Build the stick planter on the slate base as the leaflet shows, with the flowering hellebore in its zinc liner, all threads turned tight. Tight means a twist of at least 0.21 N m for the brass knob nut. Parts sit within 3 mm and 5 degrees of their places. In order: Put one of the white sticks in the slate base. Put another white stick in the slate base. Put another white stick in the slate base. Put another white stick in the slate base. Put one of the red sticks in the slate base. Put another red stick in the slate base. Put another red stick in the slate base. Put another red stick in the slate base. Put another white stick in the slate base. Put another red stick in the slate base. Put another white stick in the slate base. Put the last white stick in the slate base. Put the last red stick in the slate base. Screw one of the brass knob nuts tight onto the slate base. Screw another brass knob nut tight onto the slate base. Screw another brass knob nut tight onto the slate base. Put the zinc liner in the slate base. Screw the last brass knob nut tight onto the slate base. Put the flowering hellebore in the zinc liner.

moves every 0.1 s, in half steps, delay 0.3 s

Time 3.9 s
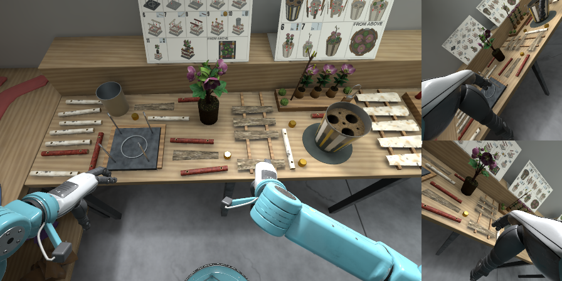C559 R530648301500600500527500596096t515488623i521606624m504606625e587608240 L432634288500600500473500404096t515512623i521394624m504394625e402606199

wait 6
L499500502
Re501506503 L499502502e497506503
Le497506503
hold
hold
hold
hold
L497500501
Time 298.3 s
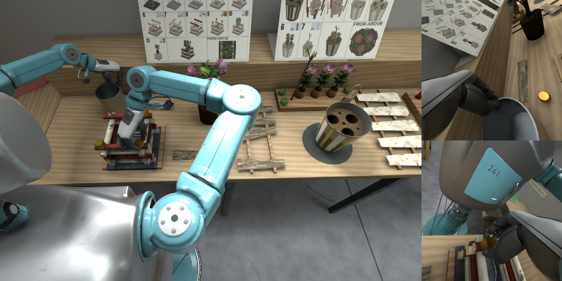C559 R439658343501600500432500427017t512528623i527558625m504562625e518610338 L402669419500600500425500433000t516461624i521450625m502450624e353605341

R501498503502568501500t509534485i491480491e539476471
R503498503502570501500
R502498501499570502500
R502498501499568502500i489480490 Lt507461477m503509495
R502498501500568500500e507476492
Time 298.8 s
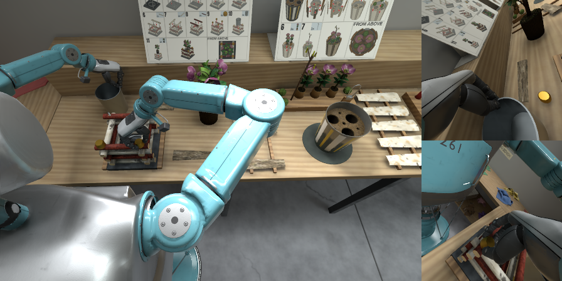C559 R439658343501600500401501487015t513529623i531556625m503561625e531604330 L401669419500600500426500433000t516461624i521450625m502450624e353606341

R501498503500566500500
R504498506500544500500 Lm501511494
R504498501t509535485i502475490m503484491
hold
R501500498500498500500
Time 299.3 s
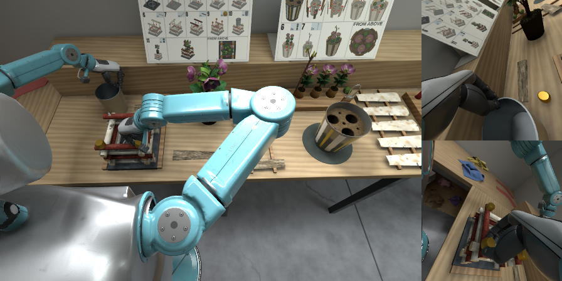C559 R438658343500600500409500541019t514528623i518563626m503560625e533600328 L401669419500600500426500433000t516460624i521450625m504449625e353606341

Rt505535485i495474489m498484492
hold
Rt504535484i492474488m498485492
hold
R500500500500500500500
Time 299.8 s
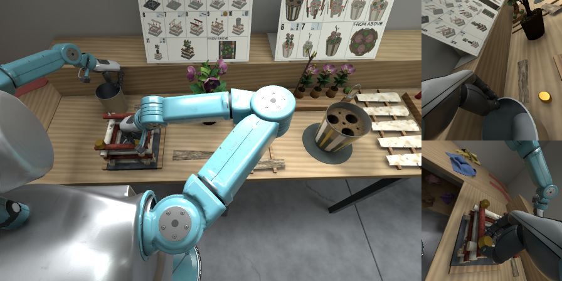C559 R439658344500600500411500546018t518527624i528562626m508560625e533600328 L402669419500600500426500433000t515460624i521450625m502450624e353605341

Rt509535485m499481491
hold
hold
hold
Rt512535484i495477489m501481490
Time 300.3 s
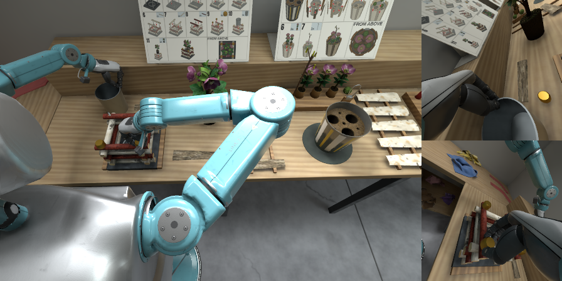C559 R438658343499600500411499545018t512527623i524560626m504562625e533600328 L401669419500600500426500433000t515460624i521450625m502450624e353606341

Rt506519495i497488496m501490496
R503498503t499500500i499500500m500500501
R502498501t499499500i498502500m499501500
Rt500499500i499502500m499502500
R501500503t500499499i499501499m500502499
Rt500498500i499501500m500503500
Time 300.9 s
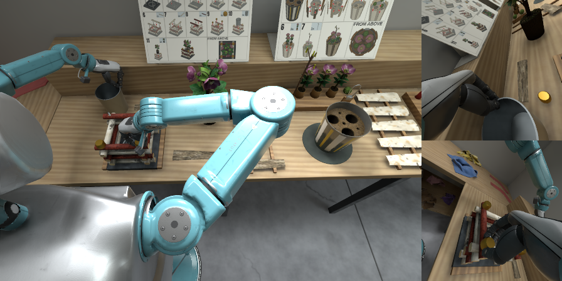C559 R438658343499600500411500545021t512526624i526561626m504563626e533600328 L401669419500600500426500433000t515460624i521450625m502450624e353606341

R500500500498500499500t501493500i500509499m501507500
Rt502495501i499510499m502506500 Lt506461477
R500500500500500500500t502499501i499507499
Rt502502501i499502500
Ri499499500m501501500
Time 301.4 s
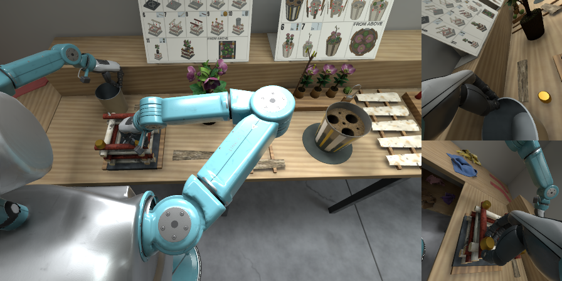C559 R439658343500600499411500546034t513520624i525570625m505569625e533600328 L402669419500600500426500433000t515460624i521450625m502450624e353606341

hold
Ri500499500
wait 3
Lm503512493
hold
R500500500500482500500e503490497
R501500498500450500500 Lm497510494
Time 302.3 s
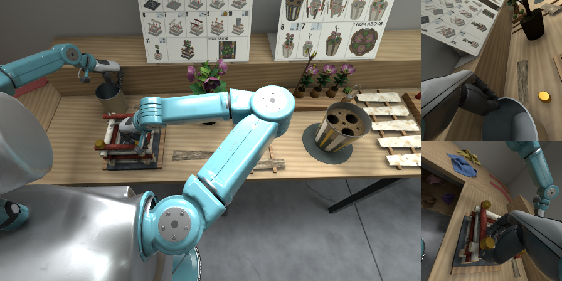C559 R439658343500600499411500546034t515522625i524571625m506571625e533600328 L402669419500600500426500433000t515460624i521450625m502449625e353606341

R500500500500430500500
R499500502500420500500e491538514
R500500500500412500500 Lm499512493
R501500498500406500500
R499500497500400500500
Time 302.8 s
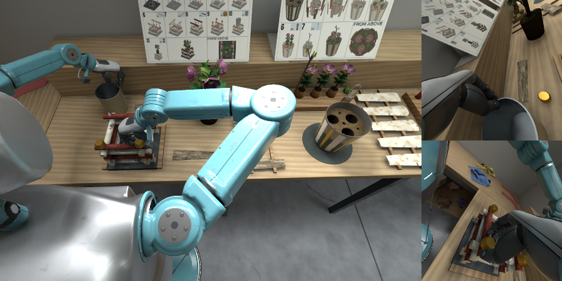C559 R439658343500600499401500517034t515522625i524571625m506571625e533599328 L402669419500600500426500433000t515460624i521450625m506448625e353606341

R499500497500394500500
R499500497500392500500
R499502497500392500500e411506539
R501502498501392498500e411488533
R501500498503394499500t500506500i500496500m500495500
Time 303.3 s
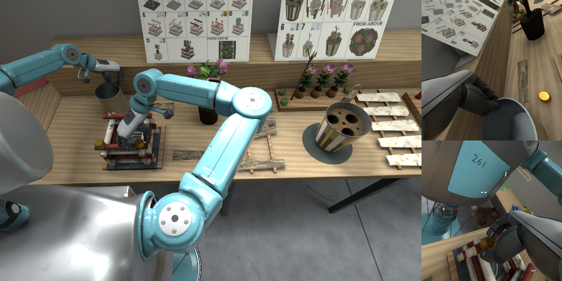C559 R439658343500600500431500427034t515522625i524571625m506571625e516611339 L402669419500600500426500433000t514460624i521450625m502449624e353606341

R501500498503394499500e415482520
R500500500503412499500t500501500i500496501m500495500e433466511
R501500498503454497500i500496500m500495500
R503500499503486497500i500495500m500495500
R502502501i500494500m500495500
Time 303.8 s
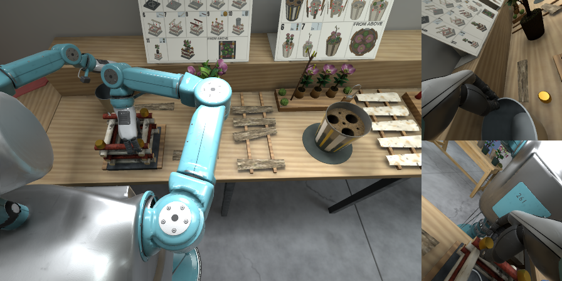C559 R438658342499600499522500402029t515524625i524568625m506567625e495607346 L402669419500600500426500433000t514460624i521450625m502449624e353605341

Ri500495500m500494500
Ri500494500m500495500
Rt501508499i499496499m500497499
Rt502524493i498490496m499492495
Rt504537485i497483492m499485491
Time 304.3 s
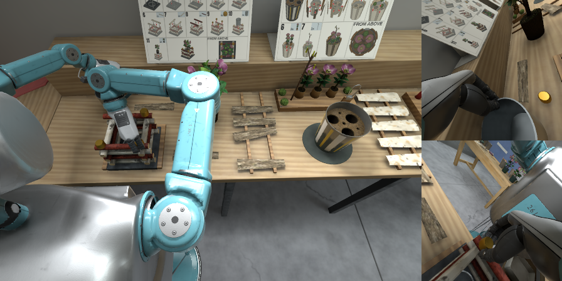C559 R439658342500600500534500406023t515523625i524562626m506560626e493606346 L402669419500600500425500433000t514460624i521450625m502449624e353606341

Rt505541482i496479491m499482490
Rt505540482i496478491m499481490
R504500501500514500500
R506500506499542502500
R506500506500562500500m502485491e549498491 Lt507460476i497527485m503512493
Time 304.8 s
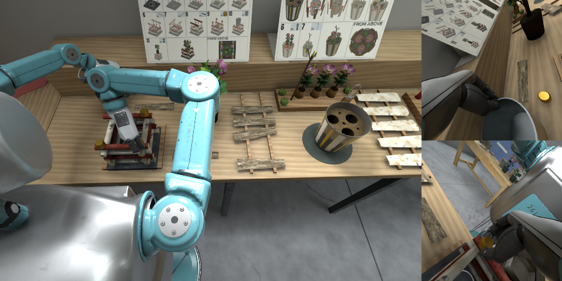C559 R438658342500600501533500406019t515526624i525561625m508559625e493606346 L401669419500600500426500433000t514460624i521450625m502449624e353606341

R509500505498570499500i493476490m503490494e554496489
R509500503500572500500e562498485
R512500502501574498500t510535484i491476489m501485492e568498481 Lt506460476m497510495
R510500501501574498500e565494478
R510500501499574497500t512534485i490483493
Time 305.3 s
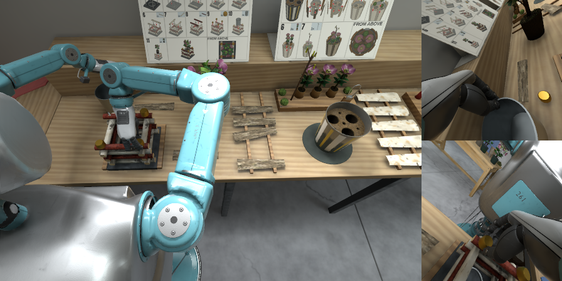C559 R438658343499600500488499401013t510531623i529561626m505557624e504606343 L401669419500600500426500433000t515461624i521450625m509449625e353606341

R515500501501572498500 Lm499512494
R515500501501572498500
R512500502501574498500t517528487i494482492e560480466
R512500502501574498500e556476464 Lt508460476m502512493
R512500502500574500500t518517492e550474464
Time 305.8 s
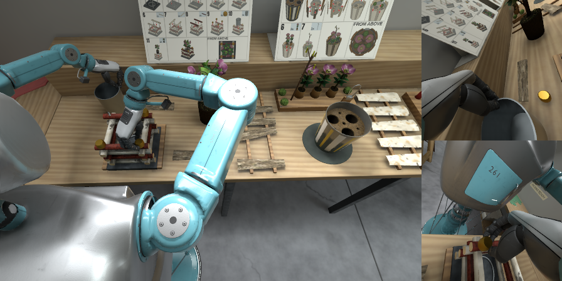C559 R437658343499600500434499425006t501537620i527559625m511559625e517605339 L401669419500600500426500433000t514460624i521450625m504448625e353605341

R512498508502574501500t512508498i495481493m494478490e539466467
R513500511503574499500
R513502511503574499500m494476488
R512502508500574500500t510508497i492484493m494472486 Lm504512493
R512504508500574500500t509508497m495471485
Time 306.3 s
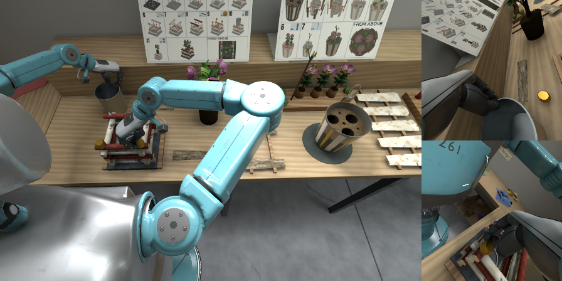C559 R438658342500600500401500488000t508560612i526551624m510560627e530597329 L401669419500600500425500433000t514460624i521450625m501449625e353606341

R512502508500560500500
R513502511502532501500t508508496i493486493m495470484
R513502511501512498500t508509495i494486493m495469483
hold
R514504513i495486493
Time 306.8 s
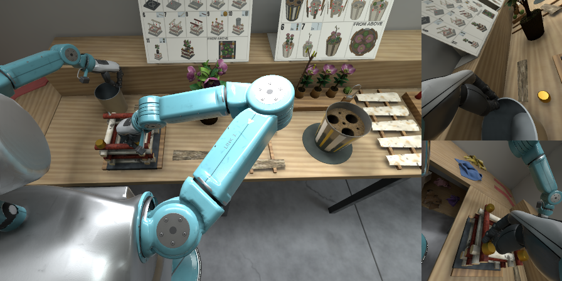C559 R437658342499600500410500544000t511562613i525546623m509561629e531593328 L401669419500600500426501433000t514460624i521450626m501449625e353606341

Ri496486493m496472485
R509502510t507502499i498493496m497477488
R503498503t504480508i502513503m499498496
R502498501t503465511i502524503m500511496 Lm504513492
Rt502459511i502527503m500515497
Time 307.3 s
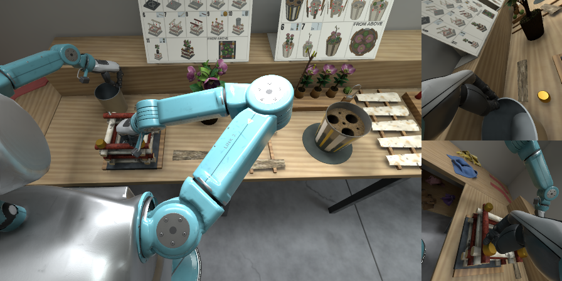C559 R437658341499600499411500546000t510561613i522544623m508560629e530592328 L401669419500600500426501433000t514460624i521450625m501449625e353606341

Rt502456510i501522501m499514498
Rt501452507i500512499m499507499
Rt501449506
Rt501447504
Rt501455500
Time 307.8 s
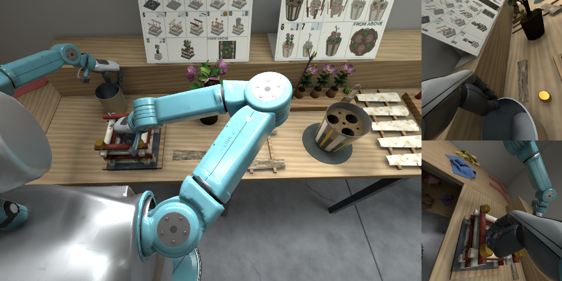C559 R436656342499600501412499547011t516547617i524572626m507575625e529591328 L401669419500600500426500433000t515460624i521450626m502449625e353606341

R502508501499498502500t500499500e499496497
R500500500500476500500t499519502m500500501e500480494
R500498500501450498500t499524502
R501500503500436500500
R501500504500430500500t498507500e507548511
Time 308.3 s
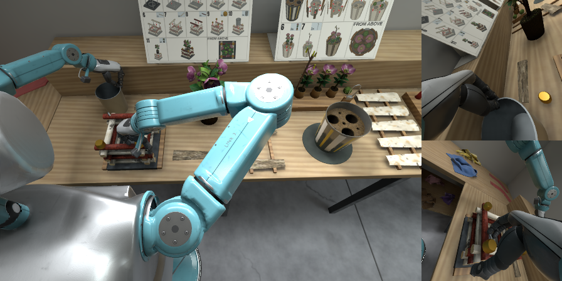C559 R438658341500600500411500547067t518493622i524576625m506576625e530591328 L402669419500600500425500433000t515460624i521450625m502449624e353606341

R501500504502424501500e499580521
R504500501500418500500
R504500501500408500500t500501500
R501502503500398500500
R501502503500394500500
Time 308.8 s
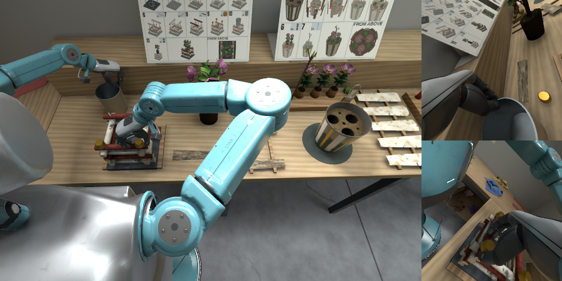C559 R438658342501600500401501483043t515518625i524576625m506576626e529601331 L402669419500600500426500433000t515460624i521450625m502449624e353606341

R501502503500392500500e416514541
R501502503502392501500
R501502503503392499500t500503500i500498501m500497500e409490531
R503502503503392499500t500505500i500496501m500494500e412482523
R503502505503400499500i500495500
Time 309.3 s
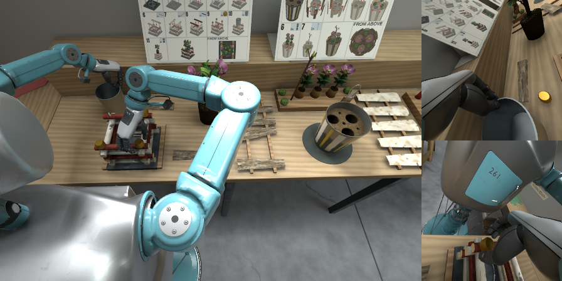C559 R439658342499600500447500415042t515518624i524576625m506576626e514607340 L402669419500600500426500433000t515460624i521450625m502449624e353606341

R501502503503438499500t500505500i500494500m500494500
R502502501503476497500t500504500i500494500m500494500
Rt500504500i500494500m500494500
Rt500505500i500494500m500494500
Rt500500499i500494500m500499500 Lt507460476m503514492
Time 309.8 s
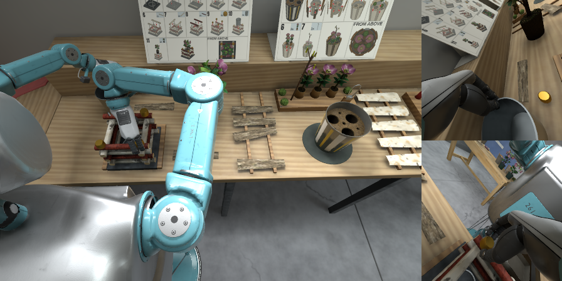C559 R439658343498600499531500405030t515524625i524570626m506568626e494606345 L401669419500600500426500433000t515460624i521450626m502449624e353606341

Rt500501499i500498499m500498499
Rt501516495i499492497m500491496
R499500502t503531490i497486495m499485494 Lm500511494
Rm499485493
hold
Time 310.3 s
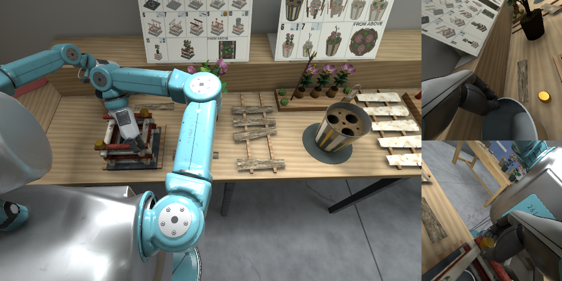C559 R439658343499600500532501405024t515525624i524564626m506564626e494606345 L402669419500600500425500433000t515460624i521450625m505449625e353606341

R500500500500506500500i498485495 Lm502513493
R500500500500530500500 Lm502514492
R502500501498556499500e538496494
R502500501498568499500t506531487i497484494m500484493
R500500500500572500500t509535485i497483494m499482492 Lm499510495
